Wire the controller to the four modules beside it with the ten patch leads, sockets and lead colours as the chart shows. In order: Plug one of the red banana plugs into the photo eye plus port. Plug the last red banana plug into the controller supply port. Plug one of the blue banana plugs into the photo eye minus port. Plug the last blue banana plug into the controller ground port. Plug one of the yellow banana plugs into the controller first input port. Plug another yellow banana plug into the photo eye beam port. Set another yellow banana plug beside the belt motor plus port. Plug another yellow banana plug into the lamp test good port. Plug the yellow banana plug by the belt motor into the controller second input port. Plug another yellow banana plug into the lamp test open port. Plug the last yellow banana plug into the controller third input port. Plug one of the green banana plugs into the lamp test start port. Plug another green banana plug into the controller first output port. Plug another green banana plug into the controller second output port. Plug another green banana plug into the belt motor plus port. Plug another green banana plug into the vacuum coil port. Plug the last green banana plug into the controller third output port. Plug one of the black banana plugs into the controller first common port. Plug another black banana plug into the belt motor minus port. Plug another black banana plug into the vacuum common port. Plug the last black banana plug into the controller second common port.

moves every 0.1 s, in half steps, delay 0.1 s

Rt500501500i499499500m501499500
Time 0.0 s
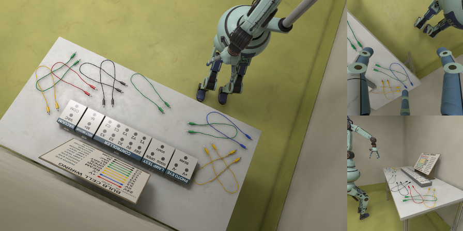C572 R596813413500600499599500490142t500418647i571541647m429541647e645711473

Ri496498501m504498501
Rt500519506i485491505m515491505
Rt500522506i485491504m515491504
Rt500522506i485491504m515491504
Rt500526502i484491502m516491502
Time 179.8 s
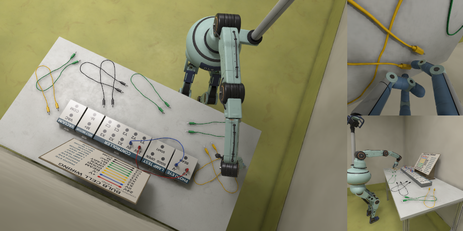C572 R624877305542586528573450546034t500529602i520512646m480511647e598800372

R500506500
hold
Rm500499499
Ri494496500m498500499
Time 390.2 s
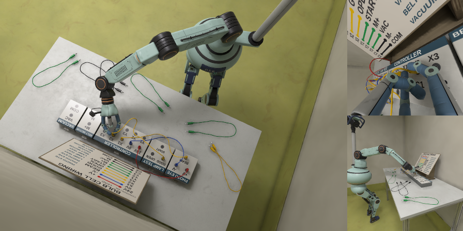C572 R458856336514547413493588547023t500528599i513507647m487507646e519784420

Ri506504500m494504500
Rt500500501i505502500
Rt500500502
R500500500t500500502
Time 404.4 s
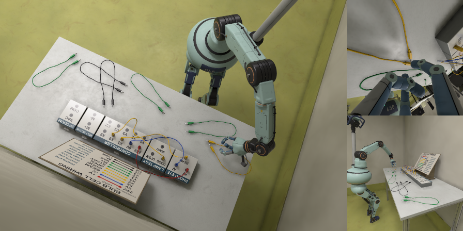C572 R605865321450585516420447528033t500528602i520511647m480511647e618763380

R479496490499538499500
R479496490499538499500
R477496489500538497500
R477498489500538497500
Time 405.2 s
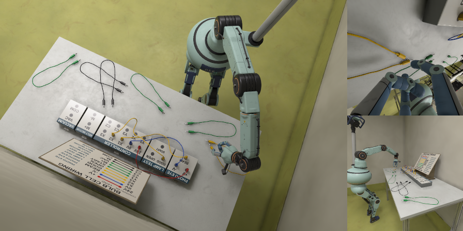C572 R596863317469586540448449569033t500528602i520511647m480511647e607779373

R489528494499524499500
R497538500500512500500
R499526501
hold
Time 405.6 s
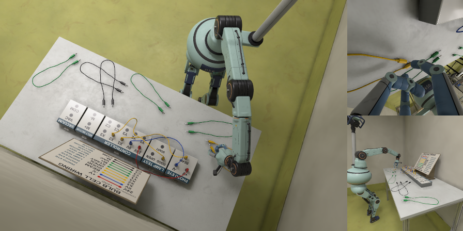C572 R593869316478586545462450577033t500528602i520511647m480511647e603789370

hold
hold
R506522508500492500500
R509540517500486500500
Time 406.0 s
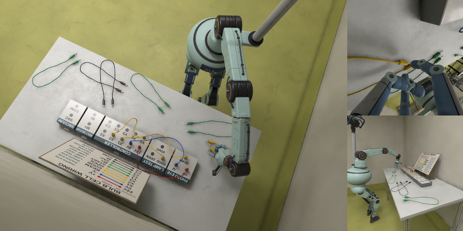C572 R593870316478587545461450577033t500528602i520511647m480511647e603790370

R506542514500490500500
R503532506
R501520501
hold
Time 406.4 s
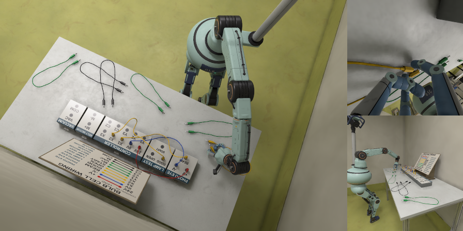C572 R594879318476586544457450575033t500528602i520511647m480511647e605789370

hold
Ri493496500m507496500
Ri491495498m510494497
Rm509495497
Ri498497499m502497499
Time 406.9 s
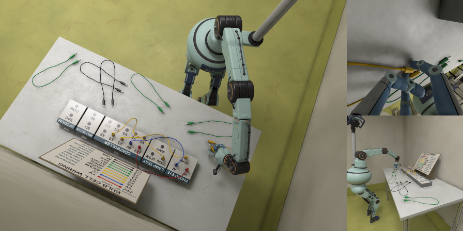C572 R594879318476586544457450575028t500528602i516510647m484510647e605790370

Ri504499501m495500502
Ri506499502m493501503
Ri507499502m491501503
hold
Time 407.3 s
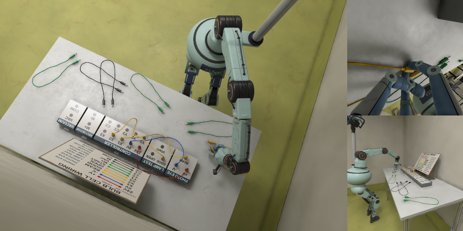C572 R594878318476586544457450575027t500528602i516509646m484509647e605790370

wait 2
R500502500
R500500500
hold
Rm499500500
Ri501499500
Rm501499500
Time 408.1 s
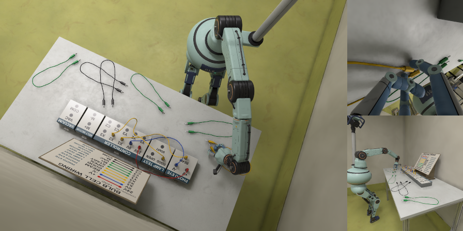C572 R594878318476586544457450575031t500528602i519508647m480509648e605790370

Ri499502500m508497499
Ri492498500m515494493
Ri487495495
Rm509496495
Ri492495495m505499497
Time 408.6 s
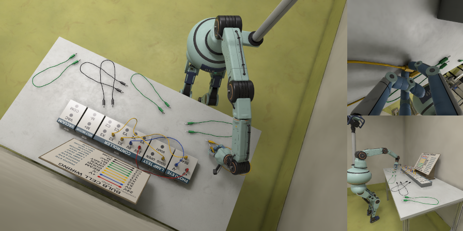C572 R594878318476586544457450575020t500528602i513508646m490504643e605790370

Ri494497497m506501498
Ri495498498
Rt500500498
Rt500499497m506500498
hold
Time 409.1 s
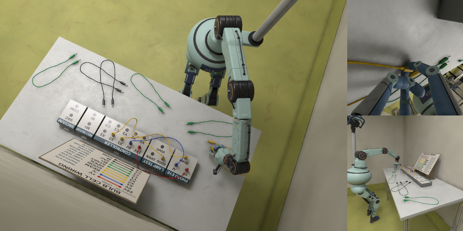C572 R594878318476586544457450575020t500528601i513507646m490504643e605789370

hold
R499486499
R499470499
R500458500t500501502
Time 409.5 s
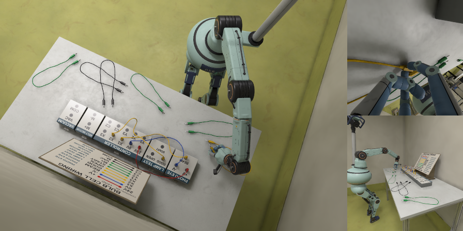C572 R594876318476586544457450575018t500527599i513506646m491504644e605789370

R500450500i495499498
R500448500t500501502
R500454500
R500472500t500499498i495500498m506499497
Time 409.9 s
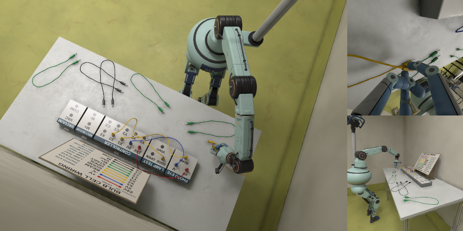C572 R594864318476587544457450575019t500528602i513506646m491504644e604780372

hold
hold
hold
Ri491496497m509495496
Ri488495495m509496497
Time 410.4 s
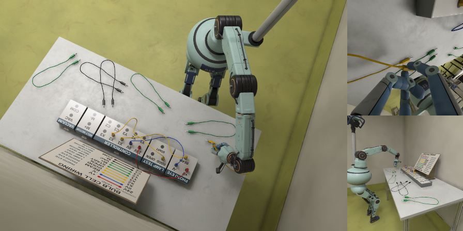C572 R594863318476587544457450575018t500527599i513506646m491504644e604780372

Rt500501501i488496495
Rt500501502i489498495m510499496
Ri490499496
hold
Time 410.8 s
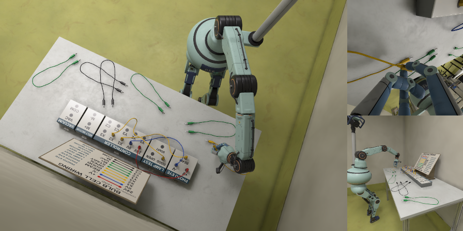C572 R594863318476586544457450575017t500528601i511503646m491501645e604780372

Rt500499498
hold
hold
hold
R493506499496488493500
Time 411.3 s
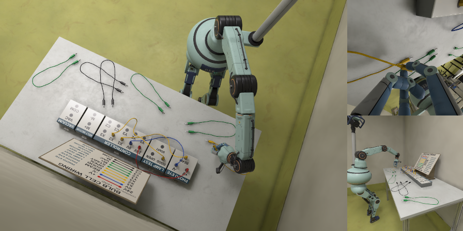C572 R594863318476586544457450575016t500527599i511504646m491502645e604780372

R486512497490474487500
R484512499489468486500
R487510499490468487500
R489510497489470489500
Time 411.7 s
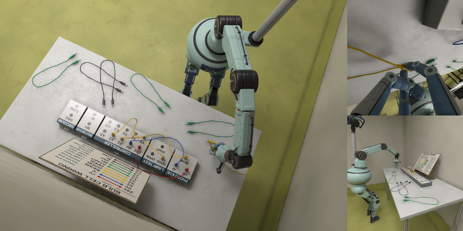C572 R592866318476591534439459568016t500527599i511504646m491502645e603773374

R486512497487470487500
R487512499486468489500
R490514499487468490500
R493516499489468492500
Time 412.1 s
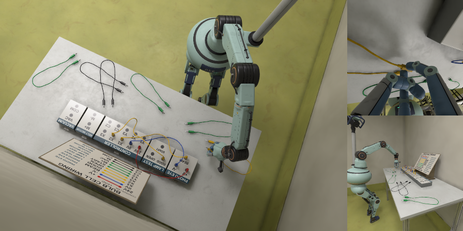C572 R589869317477595519422470554016t500527599i511504646m491502645e601764378

R494520500489470492500
R496526501494482494500
R499528501500494497500
R500520500
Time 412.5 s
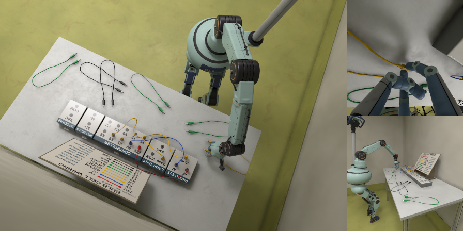C572 R588874317479597510412477541016t500527599i511504646m491502645e600760380

hold
R500500500
hold
Ri506504499m494504499
Rt500500499
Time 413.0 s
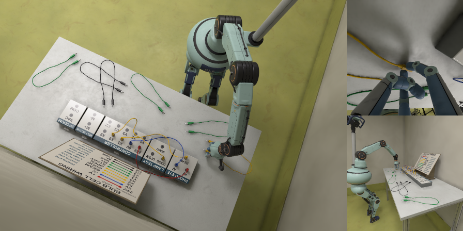C572 R588876316479597510412477541016t500527599i511504646m491502645e600762379

Ri506503499m494503499
Ri508505501m493504500
Rt500500501i505504502m493506502
Ri502503502
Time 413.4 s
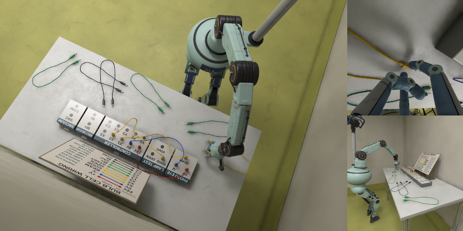C572 R588876316479597510412477541026t500527598i518508645m484506643e600762379

Rt500501502m498504503
Rt500501502
Rt500501502
Rt500500502
Rt500500501
hold
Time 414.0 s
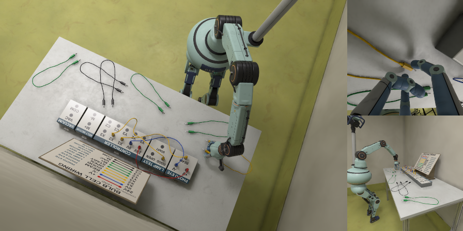C572 R588876316479597510412477541034t500528602i520511647m480512647e600762379

hold
R500482500501500504500
R501466499506502508500
R501468499509506514500
R501478499512508522500
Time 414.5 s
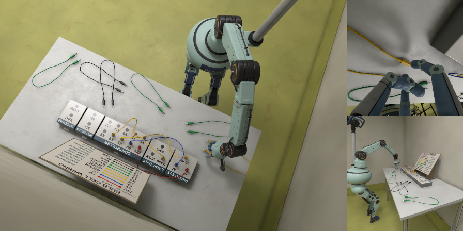C572 R588871316476596513413472542034t500528602i520511647m480512647e601761379

R504486496513508527500
R504494493513508527500
R506506491514508525500
R504514490513506524500
